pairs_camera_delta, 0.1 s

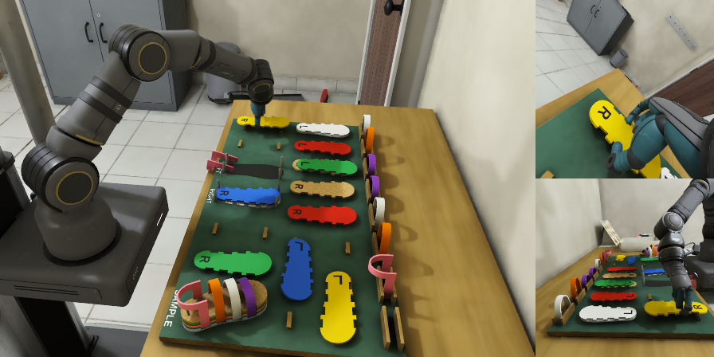R -26 -158 1207, -1 79 61, 10 -61 79, 22, tips 13 15 91, 14 62 91, 5 37 56. Base. Camera 650, 1 -79 -61

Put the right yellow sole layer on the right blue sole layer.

position x=-2 y=+0 z=-36 rotation rx=+0.0 ry=+0.0 rz=+0.1 grip=-15 thumb thumb_x=+0 thumb_y=+3 thumb_z=-1 index index_x=+1 index_y=-4 index_z=-1 middle middle_x=+0 middle_y=+0 middle_z=+0 | base forward=+0 left=+0 turn_left=+0.0
